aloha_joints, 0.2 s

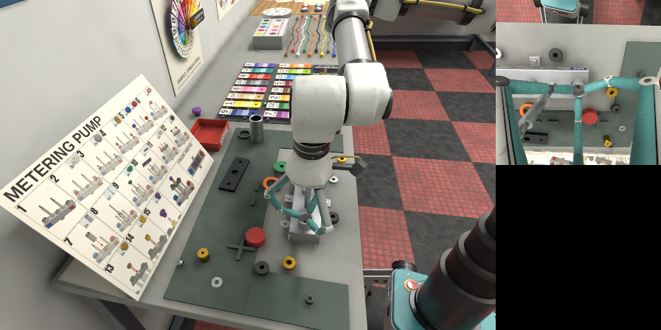R joints 103 2 -101 108 96 -77 34, 434 174 36, 0 0 -100, 34 94 0, 20, tips 0 -16 166, 16 9 167, -13 7 167. Torso joints 312. Base. Camera 374 560 550, 32 -68 -66, -93 -36 -7
[1.802, 0.043, -1.762, 1.890, 1.674, -1.345, 0.599, 0.11, 0.000, -0.016, 0.166, 0.016, 0.009, 0.167, -0.013, 0.007, 0.167, 0.312, 0.000, 0.000, 0.000]

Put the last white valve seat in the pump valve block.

[1.814, 0.056, -1.747, 1.922, 1.684, -1.353, 0.565, 0.23, 0.000, -0.028, 0.167, 0.026, 0.014, 0.167, -0.024, 0.014, 0.167, 0.312, 0.000, 0.000, 0.000]
